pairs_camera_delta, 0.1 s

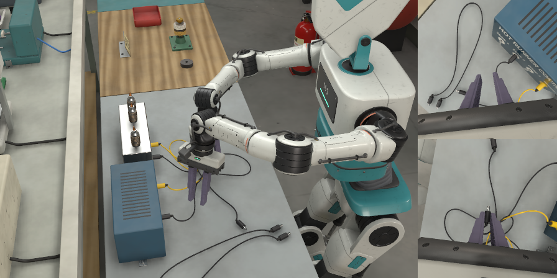R 20 91 1766, 11 84 53, -95 25 -20, 14. L -34 176 1573, -8 87 49, -89 -29 35, 29. Base. Camera 2052, -1 -78 -62

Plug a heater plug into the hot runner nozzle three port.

R: position x=-26 y=-25 z=+31 rotation rx=+1.6 ry=+11.6 rz=+12.9 grip=-14 | L: position x=+28 y=+5 z=+18 rotation rx=-1.1 ry=-12.5 rz=-12.3 | base forward=+0 left=+0 turn_left=+0.0
